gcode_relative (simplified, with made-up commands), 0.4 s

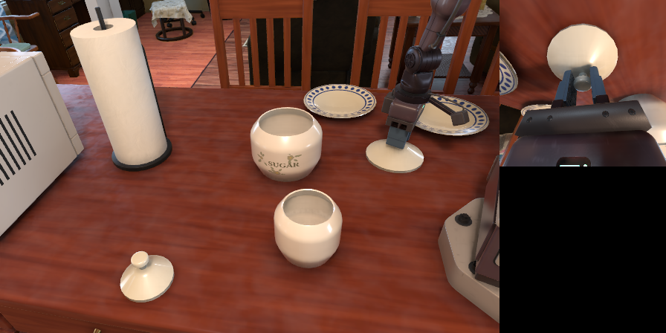R 249 -217 52, 7 0 -100, 5 100 0, 25. Camera 156 507 514, 45 -65 -61, -85 -52 -7

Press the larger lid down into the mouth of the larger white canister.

G91 G1 X0.5 Y0.9 Z12.5 A0.0 B0.0 C0.0 S0.2
